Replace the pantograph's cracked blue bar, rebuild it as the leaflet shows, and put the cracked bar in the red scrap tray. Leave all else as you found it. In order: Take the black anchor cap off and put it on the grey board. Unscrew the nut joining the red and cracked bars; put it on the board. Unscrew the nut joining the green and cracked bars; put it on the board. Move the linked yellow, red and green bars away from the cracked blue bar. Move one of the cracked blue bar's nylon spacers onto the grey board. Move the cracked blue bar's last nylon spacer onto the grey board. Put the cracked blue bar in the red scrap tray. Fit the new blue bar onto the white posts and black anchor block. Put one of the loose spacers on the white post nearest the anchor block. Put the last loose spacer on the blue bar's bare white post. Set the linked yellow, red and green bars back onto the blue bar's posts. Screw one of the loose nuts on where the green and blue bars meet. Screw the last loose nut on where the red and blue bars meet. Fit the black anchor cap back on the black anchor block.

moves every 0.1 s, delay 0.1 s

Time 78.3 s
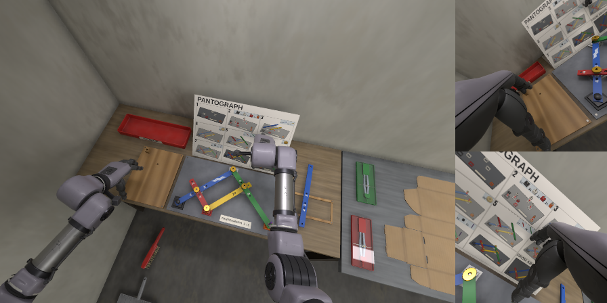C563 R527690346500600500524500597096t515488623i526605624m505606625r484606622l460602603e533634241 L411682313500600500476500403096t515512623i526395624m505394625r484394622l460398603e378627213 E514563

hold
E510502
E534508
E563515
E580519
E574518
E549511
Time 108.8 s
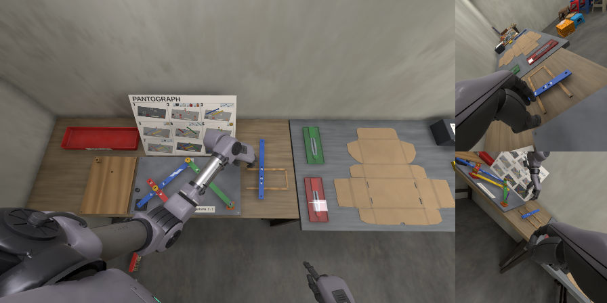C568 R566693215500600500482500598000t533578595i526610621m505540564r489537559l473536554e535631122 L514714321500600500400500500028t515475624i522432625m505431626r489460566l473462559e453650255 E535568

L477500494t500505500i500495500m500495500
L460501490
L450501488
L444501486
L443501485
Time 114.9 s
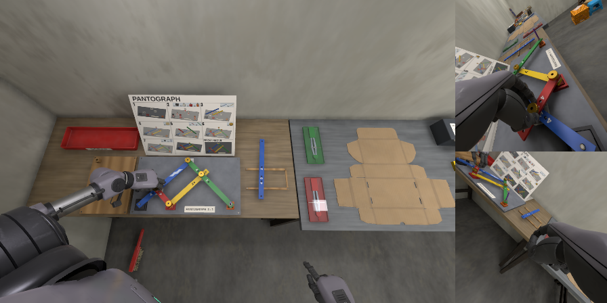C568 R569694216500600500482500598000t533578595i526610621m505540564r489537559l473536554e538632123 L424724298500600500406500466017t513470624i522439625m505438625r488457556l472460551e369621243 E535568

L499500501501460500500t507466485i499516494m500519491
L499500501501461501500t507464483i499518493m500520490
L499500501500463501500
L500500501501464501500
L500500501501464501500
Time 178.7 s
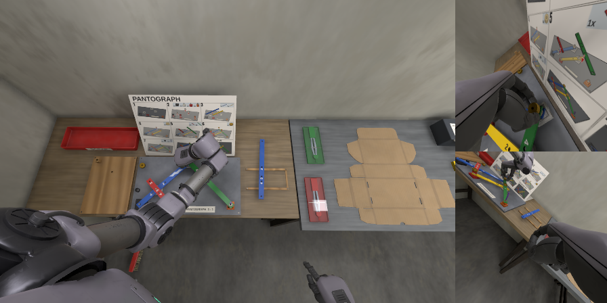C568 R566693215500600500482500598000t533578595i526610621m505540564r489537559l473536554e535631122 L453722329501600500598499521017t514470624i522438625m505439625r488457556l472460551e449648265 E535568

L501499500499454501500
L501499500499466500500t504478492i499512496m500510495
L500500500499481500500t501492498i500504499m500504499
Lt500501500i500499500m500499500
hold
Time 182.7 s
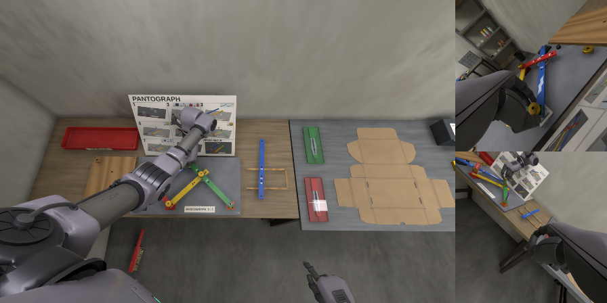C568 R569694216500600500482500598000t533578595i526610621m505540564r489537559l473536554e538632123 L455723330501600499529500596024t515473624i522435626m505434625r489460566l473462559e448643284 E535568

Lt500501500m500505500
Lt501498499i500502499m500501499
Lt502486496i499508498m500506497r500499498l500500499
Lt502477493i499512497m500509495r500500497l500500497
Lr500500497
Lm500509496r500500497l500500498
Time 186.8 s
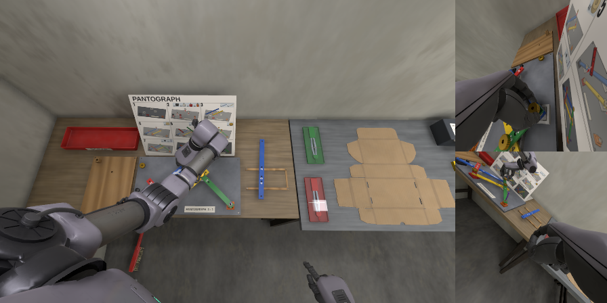C568 R566693215500600500482500598000t533578595i526610621m505540564r489537559l473536554e535631122 L453722329500600501582500557017t515470624i522438625m505439625r488457556l472460551e450646272 E535568

Lt501500500i500500499m500501500
Lt501501500i500499500m500500499
Lm500500499
L500500500499508500500t501500500m500499500
L500500500499519500500t500501500i500499500m500499500
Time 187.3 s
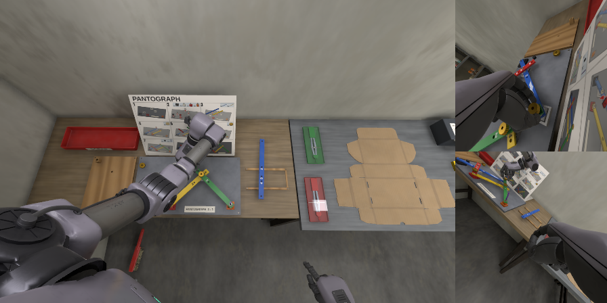C568 R566693215500600500482500598000t533578595i526610621m505540564r489537559l473536554e535631122 L453722329500600500568500573021t515472624i522435625m505437625r488457556l472460551e450644277 E535568

L501500500500533500500t500504500i500496500m500496500
L501500500501546500500
L500501499500556500500i500498500
L500501498500558500500m500499500r500501502l500501501
L500500499501559499500t500499500m500499500r500501505l500501504
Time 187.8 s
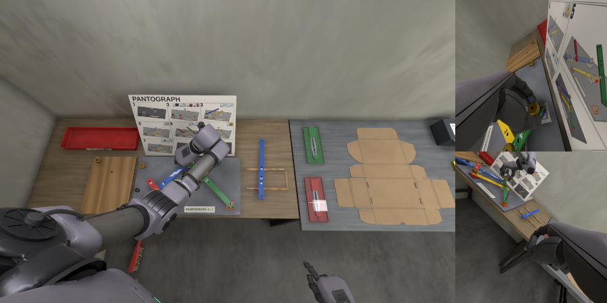C568 R569694216500600500482500598000t533578595i526610621m505540564r489537559l473536554e538632123 L456723330500600499598500519029t515476624i522432625m505433625r488457556l472460551e452650264 E535568

L500500499501559499500r500501505l501502505
L499501499501558500500r500501505l501502505
L500501500501560500500r500501505l500501504
L499500499500560499500r500501504l500500503
L499499500500560499500r500501503l500500502
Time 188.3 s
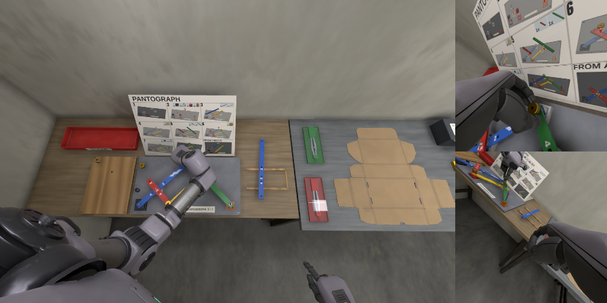C568 R569694216500600500482500598000t533578595i526610621m505540564r489537559l473536554e538632123 L456723330499600499566499425028t515475624i522432625m505432625r489459563l473463557e438654241 E535568

L499499500501558498500
L500500500501557498500l500500501
L500500500500555498500
L500499501500553498500
L500498501500554498500
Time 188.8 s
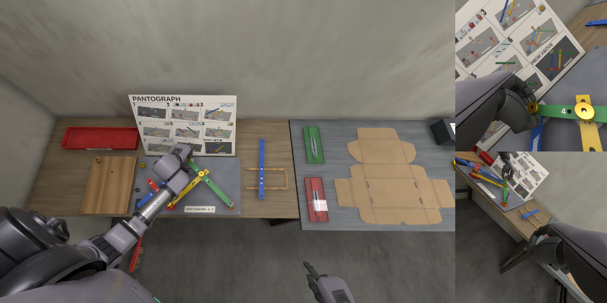C568 R566693215500600500482500598000t533578595i526610621m505540564r489537559l473536554e535631122 L453722329499600499471499404028t515475624i522432625m505432625r489460566l473462559e413650236 E535568

L500499500500555499500
L501499500499554499500
L501498501499556498500
L500498501498558498500
L500498501498560498500
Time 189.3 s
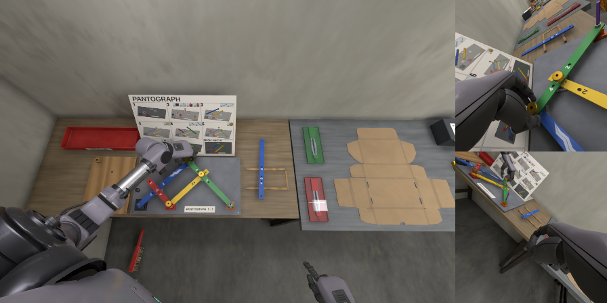C568 R566693215500600500482500598000t533578595i526610621m505540564r489537559l473536554e535631122 L453723329498600500405498468028t515475624i522432625m505432625r489460566l473462560e400644255 E535568

L501498501498559498500
L501498501499560499500
L501498501499560499500
L501499500498559500500
L502499500498560500500
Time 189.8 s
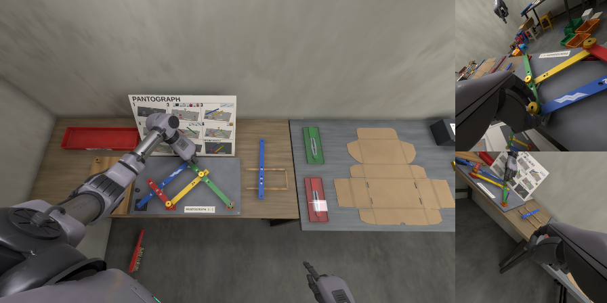C568 R569694216500600500482500598000t533578595i526610621m505540564r489537559l473536554e538632123 L455723330500600501425499566028t515475624i522432625m505432625r489460566l473462560e419645277 E535568

L502499500499559501500
L501499499499556501500
L501499499499547501500
L501499500499534501500t500499500i500502500m500501500
L500499500500519501500t500496500i500505500m500505500
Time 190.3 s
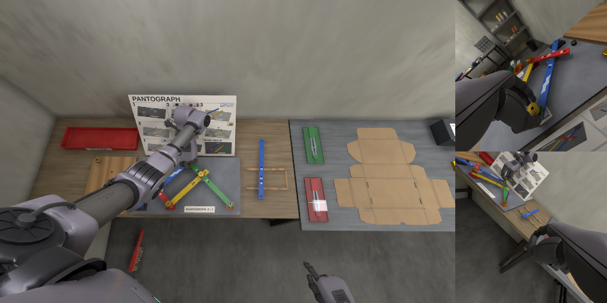C568 R569694216500600500482500598000t533578595i526610621m505540564r489537559l473536554e538632123 L455723330501600500513500599028t515475624i522432625m505432625r489460566l473462560e445643285 E535568

L501499500500507501500t500496500
Lt500496500i500505500m500505500
L500500500t500501500i500501500m500505500
L500500500t500499500i500502500m500501500
Lt501488497i499507498m500504498r500500499l500500499
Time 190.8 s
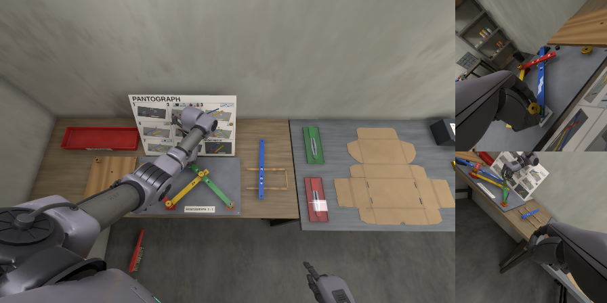C568 R566693215500600500482500598000t533578595i526610621m505540564r489537559l473536554e535631122 L453722329500600499530501595021t515473624i522436626m505438626r489460566l473462560e446642283 E535568

Lt502478493i499511496m500508496r500500497l500500497
Lt502478493i499512496m500509496
Lt502478493i499513496m500510496r500500497l500500497
Lr500500497l500500498
Ll500500498
Lr500500497l500500498
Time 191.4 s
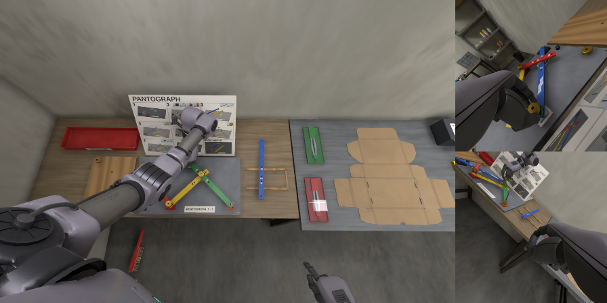C568 R566693215500600500482500598000t533578595i526610621m505540564r489537559l473536554e535631122 L453722329500600499530501595018t515470624i522437626m505438625r489460561l473462555e446642283 E535568

L500500500500498500500
L500500500500489500500r500499497l500499498
L500500500500476500500
L499500500500461500500r500499498l500499498
L499500500500449500500t504476491i499513495m500511495r500499499
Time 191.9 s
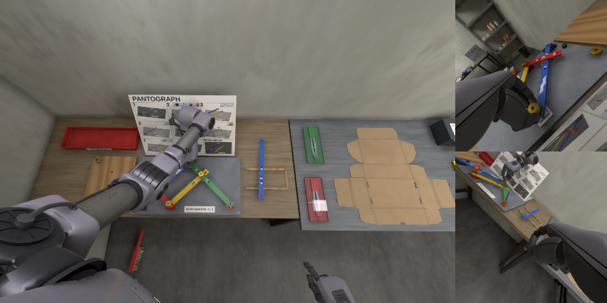C568 R569694216500600500482500598000t533578595i526610621m505540564r489537559l473536554e538632123 L455723330500600500514500599018t514470624i522437626m505438625r488459557l473462553e446643285 E535568

L499500500500444500500t505473490i499515495m500512495r500499499l500499499
L499500500500441500500t505471488i499516494m500514494r500498499l500499499
L500500499500441500500t505471488l500499499
L500500499501440500500i499517494
L500500499501440499500
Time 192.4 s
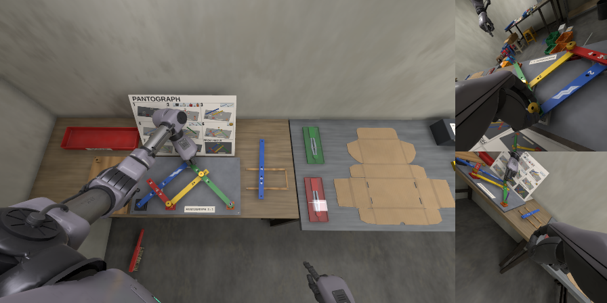C568 R569694216500600500482500598000t533578595i526610621m505540564r489537559l473536554e538632123 L455723330498600499420499559017t514470624i522437625m505438625r488457556l472460551e415645275 E535568

L500500499501440499500
L500501499501441500500
L500501499501440500500
L500501499501442500500
L500501499501444500500
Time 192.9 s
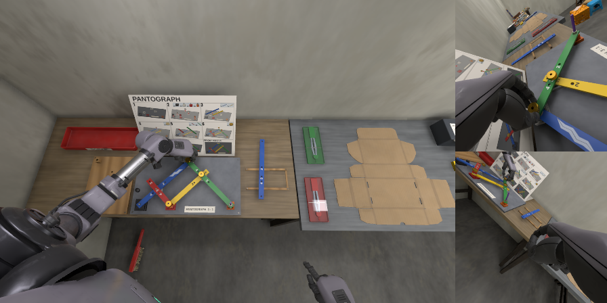C568 R566693215500600500482500598000t533578595i526610621m505540564r489537559l473536554e535631122 L453722329499600499405498470017t514470624i522437625m505438625r488457556l472460551e400644256 E535568

L500501499501446501500
L500501499502447501500
L500501499502445501500
L500501499501443502500
L500500500500442502500
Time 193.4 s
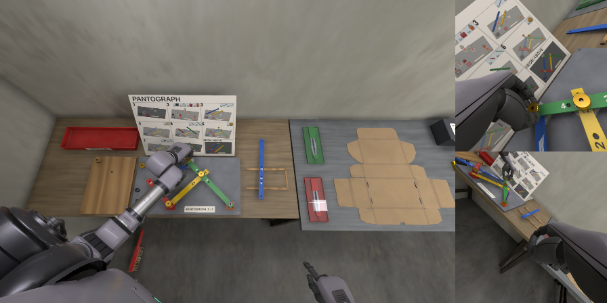C568 R569694216500600500482500598000t533578595i526610621m505540564r489537559l473536554e538632123 L455723330501600499480499402017t514469624i522437625m505438625r488457556l472460551e419652236 E535568

L500500500501442502500
L500500500501441502500
L501500500500440502500
L500500500500440502500
L500500500500440502500
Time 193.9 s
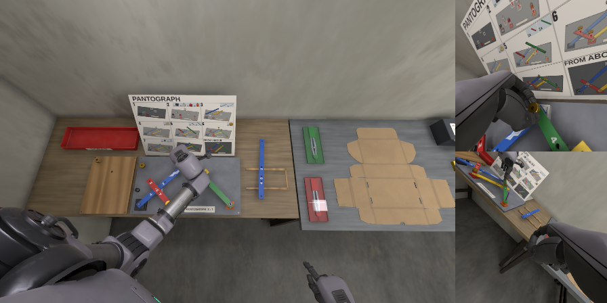C568 R569694216500600500482500598000t533578595i526610621m505540564r489537559l473536554e538632123 L456723330501600500574499433017t514470624i522437625m505438625r488457556l472460551e441654244 E535568

L500500500499440501500
L500500500499440501500
L500500500499442501500
L500500500498441501500
L500499500498448501500
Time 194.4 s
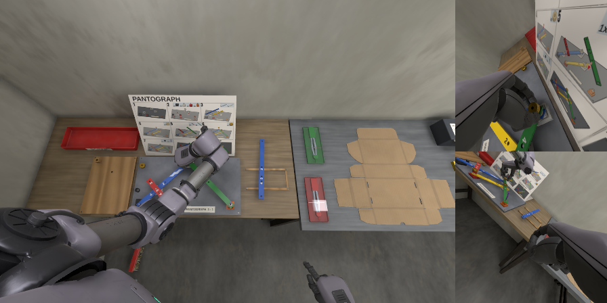C568 R566693215500600500482500598000t533578595i526610621m505540564r489537559l473536554e535631122 L453722329501600501598499520017t514470624i522437625m505439625r488457556l472460551e449649262 E535568

L500499500498459501500
L500499499499474501500
L500497500499488500500
L500497500
L500496500
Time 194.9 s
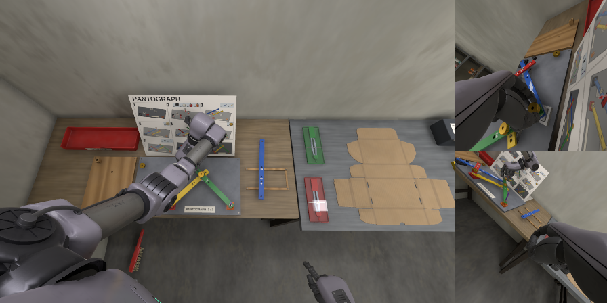C568 R566693215500600500482500598000t533578595i526610621m505540564r489537559l473536554e535631122 L453721329500600500568500574017t515470624i522437625m505438625r488457556l472460551e450644277 E535568

L498497499500500500500
L495498499
L495500499
hold
L500499500
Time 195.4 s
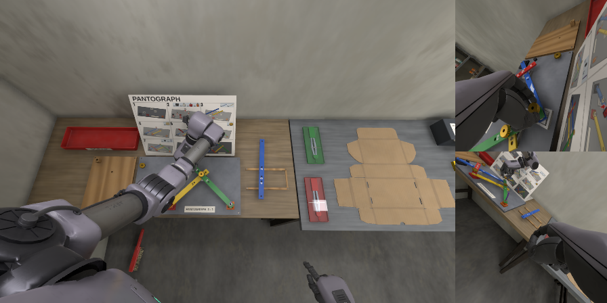C568 R566693215500600500482500598000t533578595i526610621m505540564r489537559l473536554e535631122 L451720329500600499567501574017t515470624i522437625m505438625r488457556l472460551e448645276 E535568

hold
hold
L500497500500510500500
L500493500500520500500
L499490499500529500500
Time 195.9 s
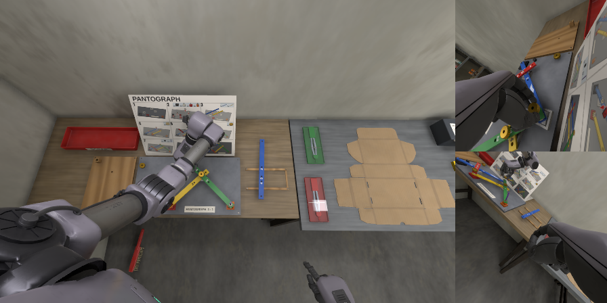C568 R566693215500600500482500598000t533578595i526610621m505540564r489537559l473536554e535631122 L451720329500600500571500571017t515470624i522437625m505438625r488457556l472460551e448645275 E535568

L495489499500531500500
L484492498500524500500t506471488m500514493
L472496496500514500500
L458500495500506500500
L453505494
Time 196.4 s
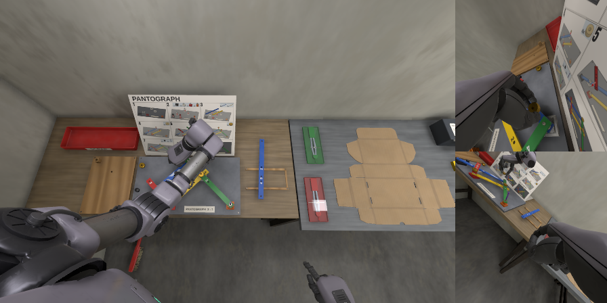C568 R569694216500600500482500598000t533578595i526610621m505540564r489537559l473536554e538632123 L448717329500600499594500535017t517470624i522437626m505439624r488457556l472460551e445651264 E535568

L461514495t502471488m500512494
L477523497
L491528499
L497529499
L500522500
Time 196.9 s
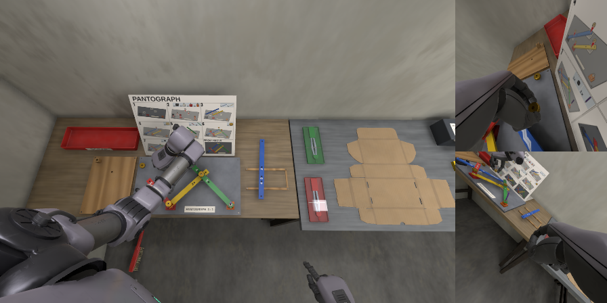C568 R566693215500600500482500598000t533578595i526610621m505540564r489537559l473536554e535631122 L430724326500600499594500534017t517470624i522437626m505439624r488457556l472460551e431651261 E535568

L501514500t501478492i499513495m500509496
L500506500t500492498i500505499m500503499
Lt501500500i500499500m500500499
L500500500t501500500m500499500
Lt501500500i500499500
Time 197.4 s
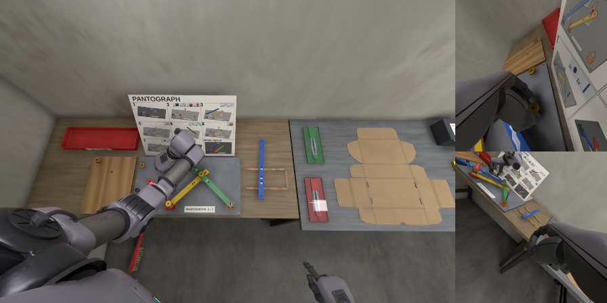C568 R569694216500600500482500598000t533578595i526610621m505540564r489537559l473536554e538632123 L432732327500600499594500534019t516471624i522436626m505438625r488457556l472460551e436651264 E535568

Lt500500499m500499500
Lt500502500i500497500m500498500
Lt499506500i501493500m500493500r500501503l500501502
Lt499507500i501493499m500492500r500503506l500501504
Lt499504500i500497499r500503506l500501505
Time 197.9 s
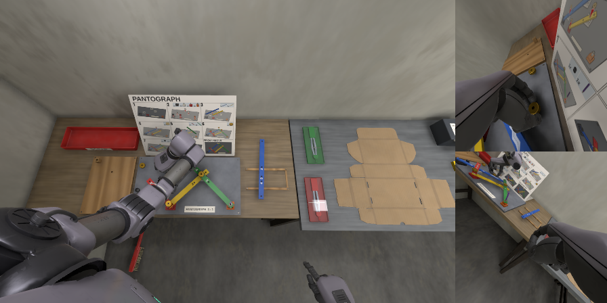C568 R566693215500600500482500598000t533578595i526610621m505540564r489537559l473536554e535631122 L429731326500600499594500534026t516474624i522432626m505434625r488457556l472460551e434650263 E535568

Lr500502506l500501505
Lr500500505l500501504
Lr500500503l500501503
hold
Lr500500501l500500501
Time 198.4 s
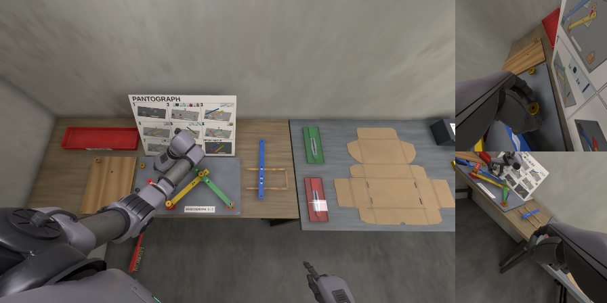C568 R566693215500600500482500598000t533578595i526610621m505540564r489537559l473536554e535631122 L430731326500600499594500534035t516478624i523429625m505428625r489460565l473462559e434650263 E535568

Ll500500501
hold
L500499500
L500493500
L500486500
L499477500
L500472500
L500473500
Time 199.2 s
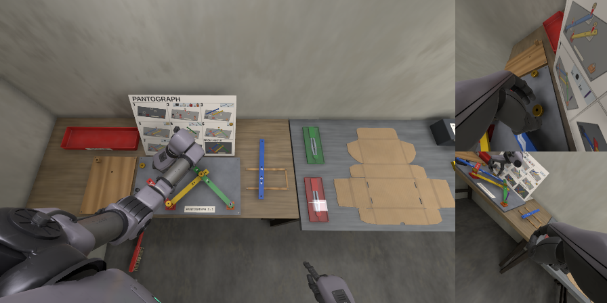C568 R569694216500600500482500598000t533578595i526610621m505540564r489537559l473536554e538632123 L432726327500600499594500534035t515478624i523429625m505428625r489460566l473462560e434652262 E535568

L500480500
L500489500
L500496500
hold
hold
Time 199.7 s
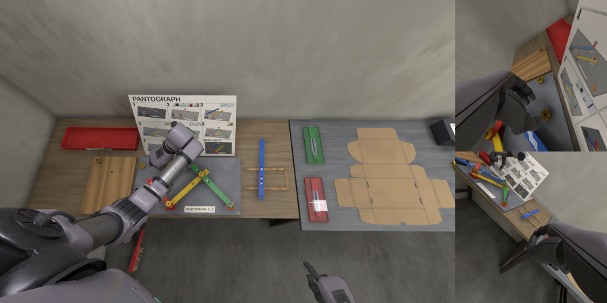C568 R566693215500600500482500598000t533578595i526610621m505540564r489537559l473536554e535631122 L429717326500600499594500534035t515478624i523429625m505428625r489460566l473462560e429651260 E535568

Li500498501m500500501
Lt499508502i501490503m500495502r500501505l500501501
Lt499520502i502478502m500483502r500499525l501502514
Lt500528500i502475500m500473501r499472550l499490538
Lt501525497i502478497m500473499r496444548l492457546
Li501487497m500482498r495442527l487437528
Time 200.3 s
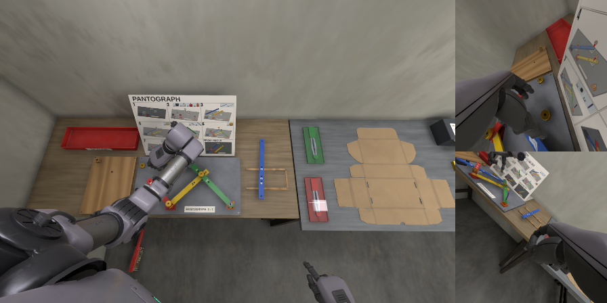C568 R566693215500600500482500598000t533578595i526610621m505540564r489537559l473536554e535631122 L429717326500600499594500534082t515502626i525403627m505406627r489448608l473460589e429651260 E535568

Lt500507498r497466507l490451506
Lr499484499l495475494
Lr499491498l498491496
L501500499500505500500t500497501i500503501m500503500r500501498l502510504
L503500497500515500500t500494501i499507501m500507500r501507499l502510504
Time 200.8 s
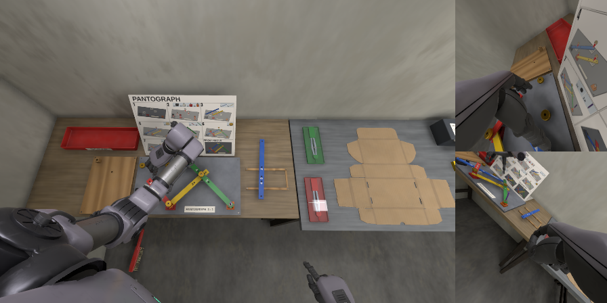C568 R566693215500600500482500598000t533578595i526610621m505540564r489537559l473536554e535631122 L429717326500600499594500533096t515512623i526395624m505394625r484396622l461400605e429651260 E535568

L506500493500529500500t500491501i499510501m500510500r501511500
L508500490500542500500t500489501i499510500m500511500r501510500l501505501
L510500489500549500500t500489500i499509500m500511500r501511500l501507501
L510500488499553500500t500489500i499509500m500510500r501511500l502509500
L511500488499554500500t500489500i499510500m500510500r501511500l501505500
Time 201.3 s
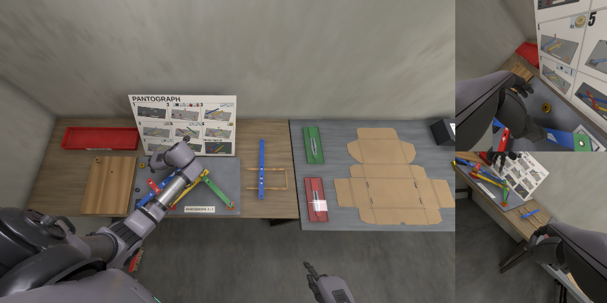C568 R569694216500600500482500598000t533578595i526610621m505540564r489537559l473536554e538632123 L436718323499600498596500470073t515497625i524410626m505410625r486412622l464416610e429654245 E535568

L510500488499555500500t500489500i499510500m500511500r500505500l501504500
L510500488499554499500t499500500i500499500m500501500l500499500
L510499489499553499500t500492499i500503499m500502499r500503500l500502500
L511499489499555499500t500501500i500502500m500502500r500501500l500501500
L511499489498555498500t500497500i500505500m500505500r500503500l501503500
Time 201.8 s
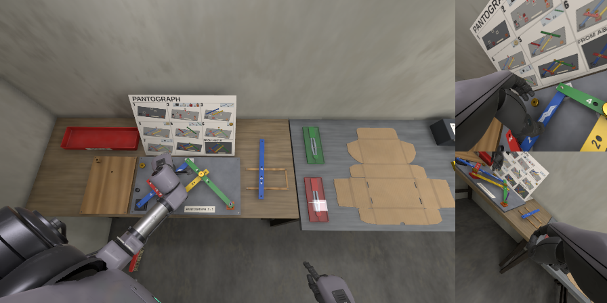C568 R566693215500600500482500598000t533578595i526610621m505540564r489537559l473536554e535631122 L439716316497600497530498405053t515486624i524418625m505418625r486421622l465421609e414648224 E535568

L511500488498554498500t500497500i500504500m500504500r500502500
L511499489498555498500t500487498i500506499
L511499489497554498500t500499500i500501500m500501500
L511499489497554498500t500498500i500501500m500501500
L511499489496555498500t500504501i500499501
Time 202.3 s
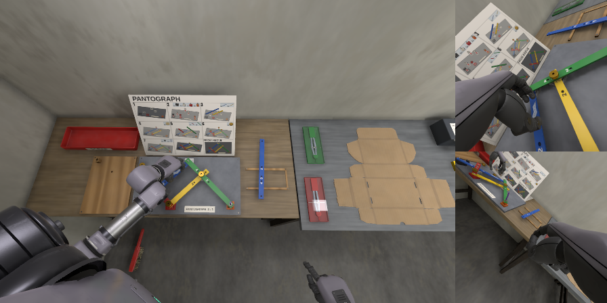C568 R569694216500600500482500598000t533578595i526610621m505540564r489537559l473536554e538632123 L447717311495600497440495420042t515480624i523424625m505423625r487423622l466423609e399643225 E535568

L512499488496555498500
L512498489495554497500
L512499489495553497500
L512498489495555497500
L512498489495554498500
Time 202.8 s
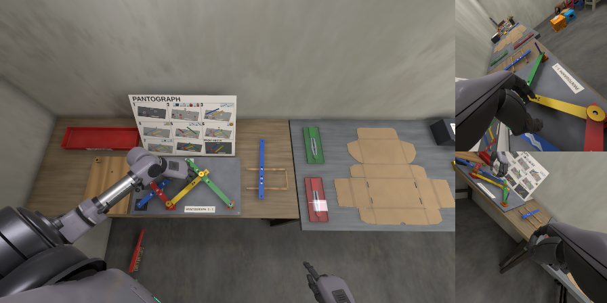C568 R566693215500600500482500598000t533578595i526610621m505540564r489537559l473536554e535631122 L450716304494600497401494513044t515482625i523424626m505424625r487423622l466423609e391641246 E535568

L511498489495552498500
L510499490495547498500
L507502493496537499500
L505507496497522500500
L502508498498511500500
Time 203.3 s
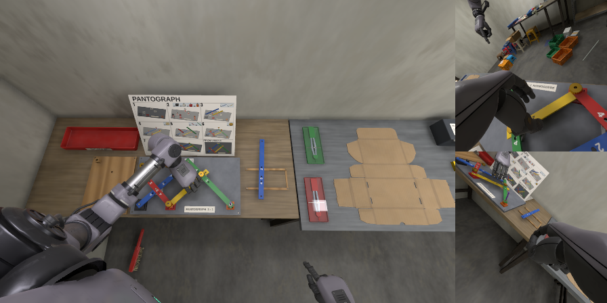C568 R569694216500600500482500598000t533578595i526610621m505540564r489537559l473536554e538632123 L457718301494600496432499573044t515482625i523424626m505424625r487423622l466423609e409648254 E535568

L501505499
L500502499
hold
hold
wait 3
L500511500499501501500
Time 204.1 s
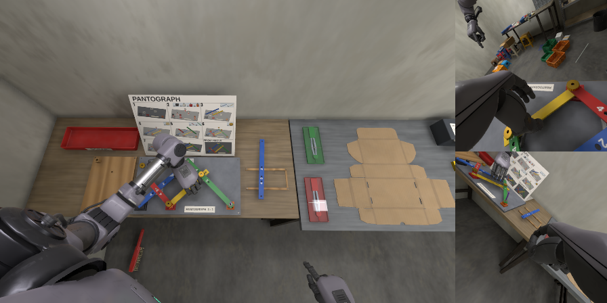C568 R566693215500600500482500598000t533578595i526610621m505540564r489537559l473536554e535631122 L454718299494600495436500577044t515482625i523424626m505424625r487423622l466423609e411649254 E535568

L500522500
L501526500
L500523500
L500514500
L500505500
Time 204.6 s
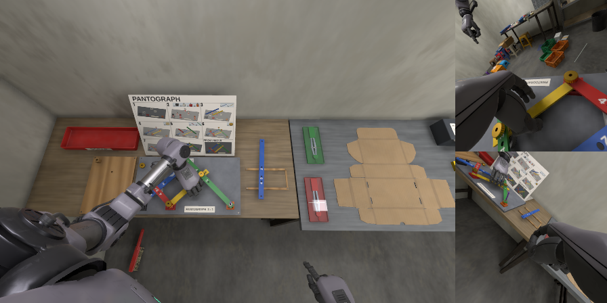C568 R569694216500600500482500598000t533578595i526610621m505540564r489537559l473536554e538632123 L457729300493600494436500577044t515482625i523424626m505424625r487423622l466423609e419651256 E535568

hold
Lt500498500i500503499m500501500r500502500l500501500
Lt500494500i499507499m500505500r500505500l501505500
Lt500491500i499510500m500508500r501508500l502508500
Lt500489500i499511500m500510500r501510500l502510500
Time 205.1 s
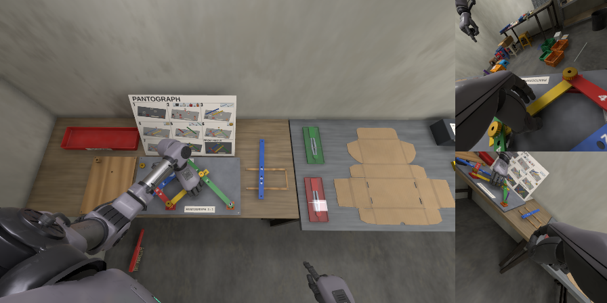C568 R566693215500600500482500598000t533578595i526610621m505540564r489537559l473536554e535631122 L454729299493600494437500577036t515479625i523428625m505427625r487426622l466426609e418650256 E535568

Lt500489500i499511500m500511500r501511500l502510500
Lt500490500i499506500m500511500r501511500l502510500
Lt501492497i500505498m500500499r500505500l501504500
Lt503472488i499515494m500503497
Lt506456474i498524488m500508494r500502499
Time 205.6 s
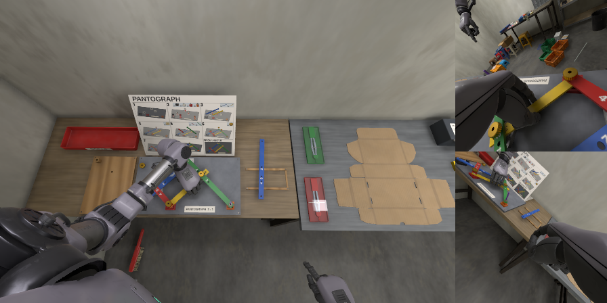C568 R569694216500600500482500598000t533578595i526610621m505540564r489537559l473536554e538632123 L457730300493600494436500577019t515470625i522436626m505437625r488439622l469439609e420651256 E535568

Lt507455472i498528487m500511495r500506498
Lt507454471i497531485m500514494r501510496l500501500
Lt507455472l501503500
hold
Lt507454471r501508497
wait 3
L501500500
hold
L501499500
hold
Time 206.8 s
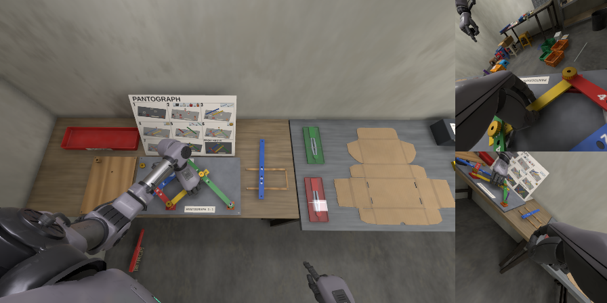C568 R566693215500600500482500598000t533578595i526610621m505540564r489537559l473536554e535631122 L454729299493600494436500577016t515467624i522436625m505437624r488439622l470442609e418650256 E535568

hold
L501495500
L501491500
L501489500t508455472i497531486m500513495r501509497
L501488500
L500484500
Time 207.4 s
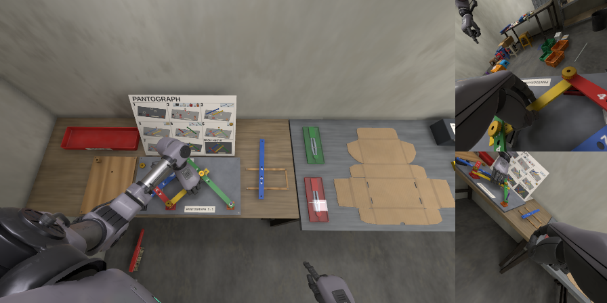C568 R566693215500600500482500598000t533578595i526610621m505540564r489537559l473536554e535631122 L455726299493600494436500577016t515467624i522436625m505437624r488439622l470442609e416650255 E535568

L499480501t507456473
L499474501t506457474i498530486m500512495
L500470501t506458475
L500469500t506458476i498529487
L501470500
